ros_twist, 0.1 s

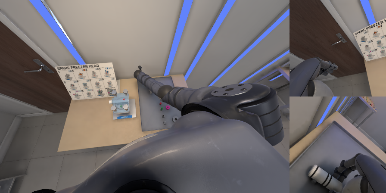R 530 -325 22, 0 0 -100, -38 -92 0, 20, tips 15 29 124, 24 64 125, 6 64 126, -10 40 62, -21 40 55. L 414 448 536, 0 0 -100, -100 0 0, 96, tips 15 12 123, 21 -106 124, 4 -106 125, -13 -107 122, -28 -104 102. Base. Head -29 62. Camera 106 -31 792, 41 -22 -89, -48 -88 0

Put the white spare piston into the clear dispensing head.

right_twist: {linear: {x: 0.000, y: 0.000, z: 0.000}, angular: {x: 0.00, y: 0.00, z: 0.00}}
right_gripper: {position: 0.005}
right_thumb: {thumb_x: 0.000, thumb_y: 0.000, thumb_z: 0.000}
right_index: {index_x: -0.009, index_y: -0.010, index_z: -0.006}
right_middle: {middle_x: 0.000, middle_y: 0.000, middle_z: 0.000}
right_ring: {ring_x: 0.000, ring_y: 0.000, ring_z: -0.011}
right_little: {little_x: -0.004, little_y: -0.002, little_z: -0.015}
left_twist: {linear: {x: 0.000, y: 0.000, z: 0.000}, angular: {x: 0.00, y: 0.00, z: 0.00}}
left_gripper: {position: 0.096}
left_thumb: {thumb_x: 0.000, thumb_y: 0.000, thumb_z: 0.000}
left_index: {index_x: 0.000, index_y: 0.000, index_z: 0.000}
left_middle: {middle_x: 0.000, middle_y: 0.000, middle_z: 0.000}
left_ring: {ring_x: 0.000, ring_y: 0.000, ring_z: 0.000}
left_little: {little_x: 0.000, little_y: 0.000, little_z: 0.000}
cmd_vel: {linear: {x: 0.000, y: 0.000}, angular: {z: 0.00}}
head: {pan: 0.00, tilt: 0.00}
